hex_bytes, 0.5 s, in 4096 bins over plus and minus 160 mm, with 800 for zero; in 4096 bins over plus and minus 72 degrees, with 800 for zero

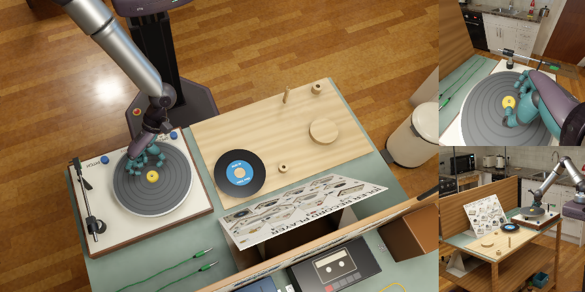R -212 1001 383, 22 86 -47, -91 0 -42, 30, tips 16 16 107, 16 78 108, 6 43 74, -10 42 64, -22 40 57. Base. Camera 1161, 0 91 42, 100 0 0

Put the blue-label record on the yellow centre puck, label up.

80080080080080080091A81A78489480C89E8AA7F384C91A8017E78118067F181C800800800
